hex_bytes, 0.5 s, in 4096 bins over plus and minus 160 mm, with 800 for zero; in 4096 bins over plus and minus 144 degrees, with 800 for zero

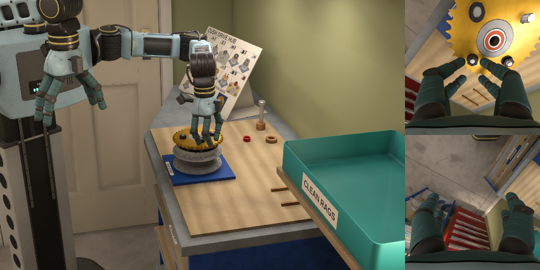R -277 413 1046, 0 100 0, 72 0 69, 112, tips 19 -66 131, 19 66 131, -19 66 131, -19 -66 131. L 15 647 1407, 6 100 -3, 46 0 89, 24, tips 18 20 131, 19 -20 131, -19 -19 131, -19 19 131. Base. Camera 785, 0 41 91, 100 0 0

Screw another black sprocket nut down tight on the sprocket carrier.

80080080080080080000080080080080080080080080080080080080082D78480481F7FF9C6E6F7FA80980280082B8008008438008007D6800800800800
